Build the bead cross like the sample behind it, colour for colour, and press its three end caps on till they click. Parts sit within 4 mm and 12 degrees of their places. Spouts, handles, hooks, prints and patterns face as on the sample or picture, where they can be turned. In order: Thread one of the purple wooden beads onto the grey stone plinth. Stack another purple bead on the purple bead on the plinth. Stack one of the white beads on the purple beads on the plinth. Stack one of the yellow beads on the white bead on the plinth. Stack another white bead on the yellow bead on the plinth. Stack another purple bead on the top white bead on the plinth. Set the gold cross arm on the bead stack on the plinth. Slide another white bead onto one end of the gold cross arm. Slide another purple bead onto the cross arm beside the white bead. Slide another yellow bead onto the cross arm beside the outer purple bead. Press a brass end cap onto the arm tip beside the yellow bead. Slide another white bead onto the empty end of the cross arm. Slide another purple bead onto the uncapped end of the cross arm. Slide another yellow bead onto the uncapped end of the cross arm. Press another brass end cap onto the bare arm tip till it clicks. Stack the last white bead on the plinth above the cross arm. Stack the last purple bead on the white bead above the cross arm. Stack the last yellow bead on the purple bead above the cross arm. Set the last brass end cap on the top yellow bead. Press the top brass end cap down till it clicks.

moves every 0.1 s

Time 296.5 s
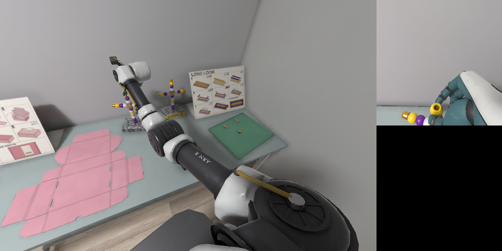C545 R419597400441581494490500599009t515529624i515563625m507544565r490542558l478541552e486584311 E465541

R500511498t501508498
R500507498t501507498i501492498r500501499
hold
hold
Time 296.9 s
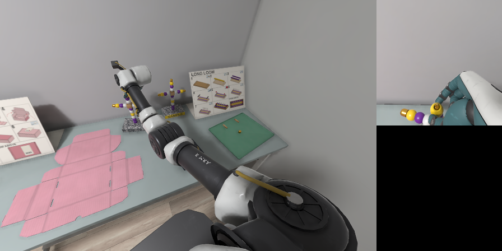C545 R419601400441581494490500599010t516530624i515564625m507545563r490543556l478542551e486586310 E465541

hold
hold
hold
hold
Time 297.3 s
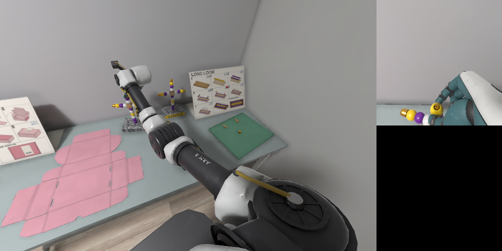C545 R419601400441581494490500599010t516529624i515563625m507545563r490543556l478542551e486586310 E465541

hold
hold
hold
hold
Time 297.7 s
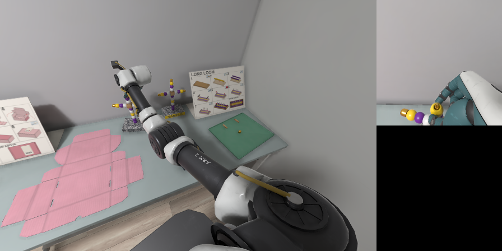C545 R419601400441581494490500599010t516529624i515563625m507545563r490543556l478542551e486586310 E465541

hold
hold
Rt501505499i501494499
Rt500501500i500499500
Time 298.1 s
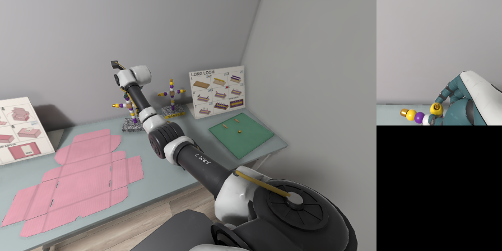C545 R419601400441581494490500599010t516529624i515564625m507545563r490543556l478542551e486586310 E465541

Rt500498500i500502500
Rt500496500i500504500
Rt500495500i500504500
Rt500497500i500504500m500500501r500500501
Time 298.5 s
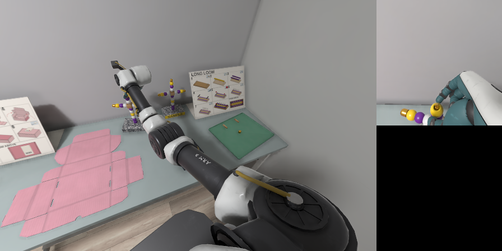C545 R419601400441581494490500599016t515525624i515568625m507545563r490543556l478542551e486586310 E465541

Rt500498500m500499505r500500503l500498504
Rt500499500i500502500m500500506r500498506l500499504
R504497499m499500506r500499503l500499503
R513494500t500499500m499500505r500497504l501498503
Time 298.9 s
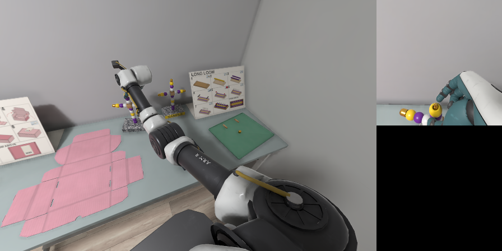C545 R420600400441581494490500599018t515524624i515570625m506545570r490542561l478540555e487586311 E465541

R525492500500501500500m500500502r500498504l501499504
R538494499500505500500m500500502
R547499498499510499500m500500502
R552504496499515499500r500501501l500500501
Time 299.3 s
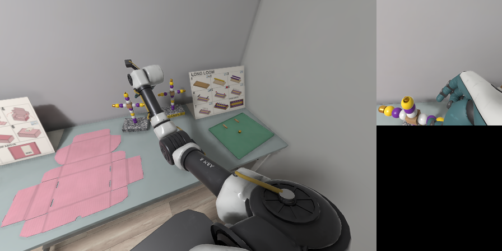C545 R437599401441581500501501600019t515523624i515571625m506544573r490540565l479539559e493596311 E465541

R554507494499517499500r500501501
R554510493498518499500m500499501
R554510494498518498500
R554510494498518498500
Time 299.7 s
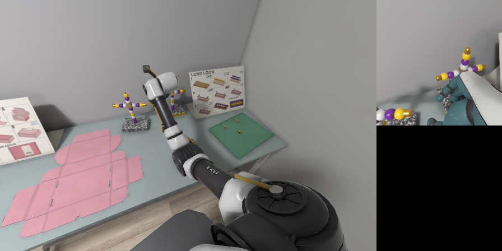C545 R461604399445582513527503596018t515523624i515571625m506543574r490540566l478539559e504609307 E465541

R554511494499518499500m500500501
R554512494499518499500
R553512493498518498500
R553511493498518498500
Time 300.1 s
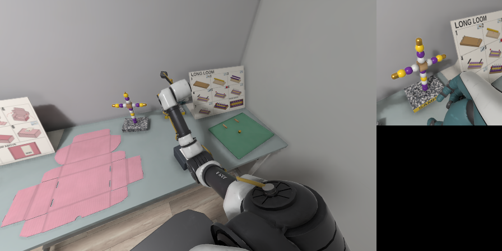C545 R484610397451583526552504585018t515523624i515571625m506543574r490540566l478539559e517618305 E465541

R553512494499518498500
R553513494499518499500
R553513493498518499500
R553513493498518498500
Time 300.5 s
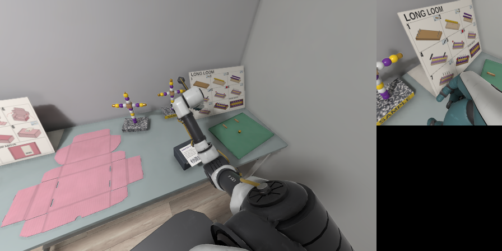C545 R508616396461585536573505568018t515523624i515571625m506543574r490540566l478539559e534623303 E465541

R552514493499518498500
R551514494499517499500
R551514494498517499500
R551515493498518498500
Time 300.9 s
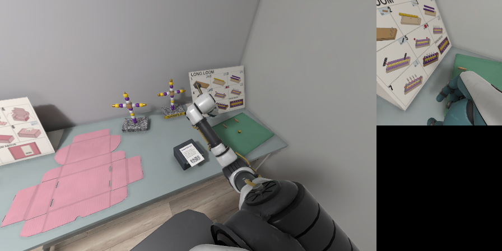C545 R531623394473586543588504547018t515523624i515571625m506543574r490540566l478539559e553622300 E465541

R550516493499518498500
R551517494499518498500
R551516494498518499500
R550517494498518499500
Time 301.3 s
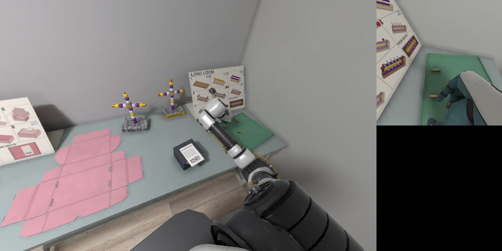C545 R554631392487588547598503521018t515523624i515571625m506543574r490540566l478539559e570617297 E465541

R550518494499518499500
R549519494499518499500
R549520494498518498500
R549522495498518498500
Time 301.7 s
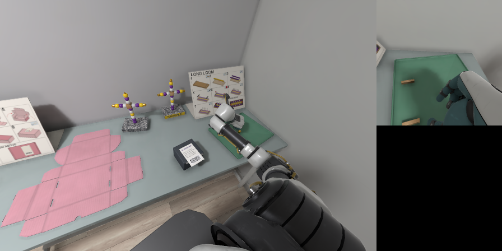C545 R576641390501589546600501494018t515523624i515571625m506543574r490540566l478539559e581611296 E465541

R545523496499517499500
R535524496499513499500
R524524497499509499500
R511523498500505499500
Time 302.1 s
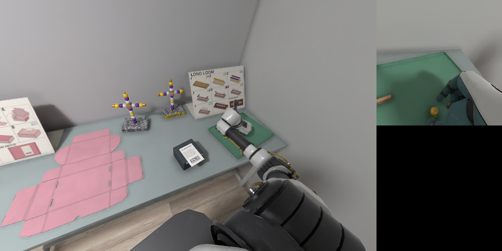C545 R590652389510589544597500477018t515523624i515571625m506543574r490540566l478539559e581611295 E465541

R502518498
R498509498
hold
hold
hold
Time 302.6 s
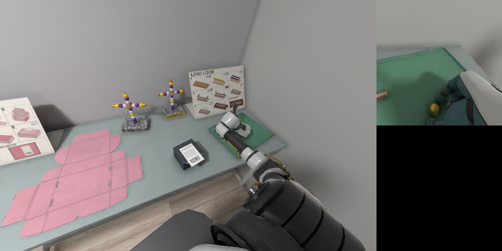C545 R590656389511589544597500476018t515523624i515571625m506543574r490540566l478539559e579614294 E465541

hold
R499498500
hold
R499498500
hold
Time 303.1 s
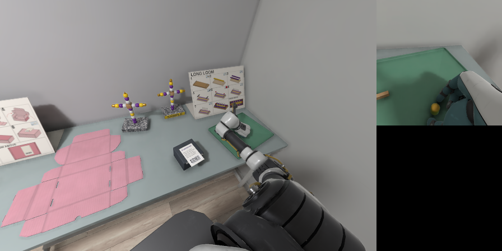C545 R590656389511589544597500476018t515523624i515571625m506543574r490540566l478539559e578614295 E465541

R500498499
hold
Rt500507500i500492500
R501498500t500501500i500498500
R502497501i500499500
Rt499503500i500495500
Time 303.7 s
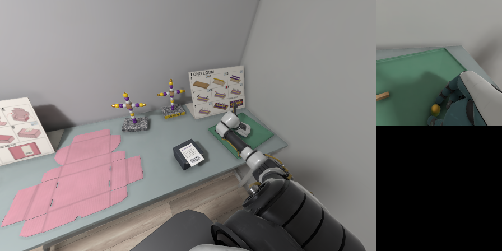C545 R591656389511589544597500476014t515526624i515567625m506543575r490540566l478539559e578614295 E465541

Rt500503500i500495500
Ri500495500
Rt500504501i500496500
Rt500503500
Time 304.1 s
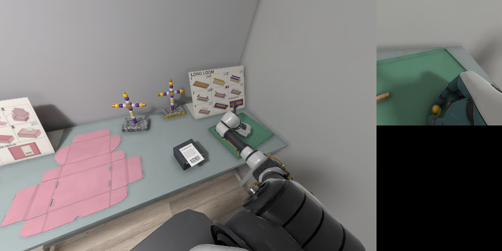C545 R591656389511589544597500476008t515529624i515562626m506543575r490540566l478539559e578613295 E465541

R499495499t500504500
R498486498i501496499
R493476498500498500500t500506498i501491497m500500498r500500498l501500499
R479469499500493500500t501508498i502490497m500500497r500500497l501500497
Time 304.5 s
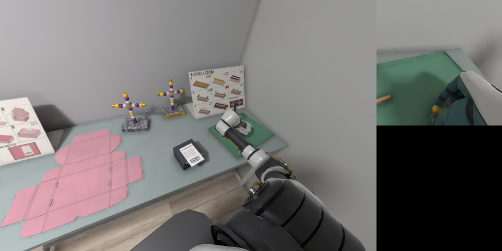C545 R589651389511589544597500477006t515531625i516560626m506543574r490540566l479539559e581611295 E465541

R465467500500488500500m500500497
R456469502500485500500t501511497i501491497m500500497r500500497
R453473503500483500500i501490497m500500497r500500497l501501498
R452476503500483500500t502511497m500500497l501501498
